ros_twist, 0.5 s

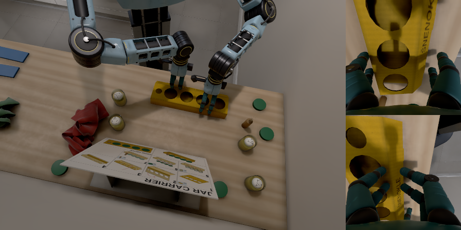R 326 36 910, 0 0 -100, -88 47 0, 25, tips 19 -40 131, 19 1 127, -19 1 127, -19 -37 130. L 442 140 900, 5 -3 -100, -88 47 -6, 112, tips 19 71 129, 19 -71 128, -19 -71 128, -19 63 132. Base. Camera 780 -145 1648, -36 14 -92, 27 96 4

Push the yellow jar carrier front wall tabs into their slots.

right_twist: {linear: {x: 0.000, y: -0.002, z: 0.003}, angular: {x: 0.00, y: 0.00, z: 0.00}}
right_gripper: {position: 0.025}
right_thumb: {thumb_x: 0.000, thumb_y: 0.000, thumb_z: 0.000}
right_index: {index_x: 0.000, index_y: 0.000, index_z: 0.000}
right_middle: {middle_x: 0.000, middle_y: 0.000, middle_z: 0.000}
right_ring: {ring_x: 0.000, ring_y: 0.000, ring_z: 0.000}
left_twist: {linear: {x: 0.016, y: -0.009, z: -0.013}, angular: {x: -0.02, y: -0.07, z: 0.02}}
left_gripper: {position: 0.112}
left_thumb: {thumb_x: 0.000, thumb_y: -0.003, thumb_z: 0.000}
left_index: {index_x: 0.000, index_y: 0.000, index_z: 0.000}
left_middle: {middle_x: 0.000, middle_y: 0.000, middle_z: 0.000}
left_ring: {ring_x: 0.000, ring_y: 0.006, ring_z: -0.002}
cmd_vel: {linear: {x: 0.000, y: 0.000}, angular: {z: 0.000}}
